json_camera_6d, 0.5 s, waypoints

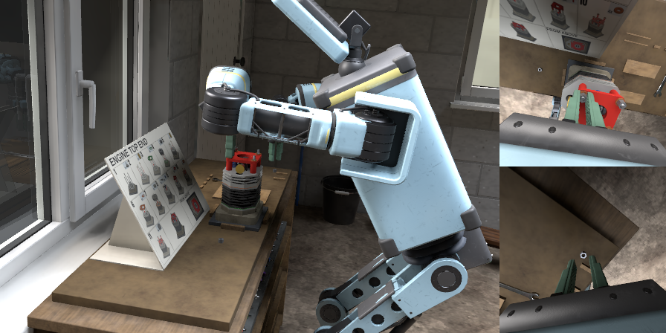R 98 -36 2120, -7 95 31, 80 -13 58, 25. L -57 -40 1590, -7 95 29, 21 -27 94, 12. Base. Camera 665, 7 -95 -29
{"right": {"position": [0.098, -0.036, 2.120], "rotation": [-0.596, -0.288, 0.750, 0.800, -0.133, 0.585], "gripper": 0.025}, "left": {"position": [-0.057, -0.040, 1.590], "rotation": [-0.975, -0.131, 0.180, 0.210, -0.268, 0.940], "gripper": 0.012}, "base": [0.000, 0.000, 0.000]}

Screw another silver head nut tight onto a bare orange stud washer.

{"right": {"position": [0.099, -0.036, 2.120], "rotation": [-0.596, -0.288, 0.750, 0.800, -0.133, 0.585], "gripper": 0.025}, "left": {"position": [-0.057, -0.040, 1.590], "rotation": [-0.253, -0.298, 0.920, 0.965, -0.009, 0.262], "gripper": 0.000}, "base": [0.000, 0.000, 0.000]}
